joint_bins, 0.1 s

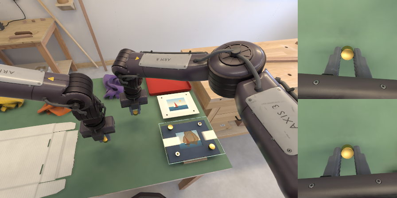R joints 96 -9 -112 63 -72 16 -31, 506 83 57, 0 0 -100, 24 -97 0, 22. L joints 118 44 -135 127 -59 3 -1, 368 195 58, -1 0 -100, 23 -97 0, 22. Torso joints 714. Base. Head 2 50. Camera 132 8 601, 64 2 -77, 4 -100 0

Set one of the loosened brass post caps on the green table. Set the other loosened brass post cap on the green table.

125 127 126 126 130 126 128 0 118 131 133 125 126 122 125 0 128 128 128 128 128 128
